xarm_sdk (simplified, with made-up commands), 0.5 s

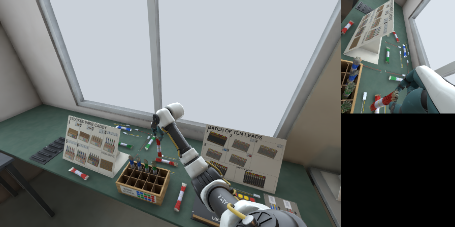R 567 -403 1046, -2 -1 -100, 100 9 -2, 9, tips 16 31 124, 16 65 125, 7 45 62, -10 43 56, -22 42 51. Base. Head -40 32. Camera 62 -64 1573, 65 -55 -53, -64 -76 0
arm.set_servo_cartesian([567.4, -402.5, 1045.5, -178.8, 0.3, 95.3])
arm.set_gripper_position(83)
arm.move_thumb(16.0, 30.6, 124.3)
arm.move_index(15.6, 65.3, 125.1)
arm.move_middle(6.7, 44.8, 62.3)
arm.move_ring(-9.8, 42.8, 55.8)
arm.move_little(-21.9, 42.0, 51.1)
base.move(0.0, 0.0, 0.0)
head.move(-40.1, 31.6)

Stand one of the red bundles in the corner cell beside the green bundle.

arm.set_servo_cartesian([499.9, -381.2, 1094.4, -179.2, 3.2, 83.7])
arm.set_gripper_position(0)
arm.move_thumb(17.9, 47.6, 119.2)
arm.move_index(17.9, 49.2, 119.9)
arm.move_middle(6.7, 44.8, 62.2)
arm.move_ring(-9.9, 42.3, 56.1)
arm.move_little(-21.3, 41.8, 51.5)
base.move(-0.1, 0.2, 0.0)
head.move(-40.0, 31.6)
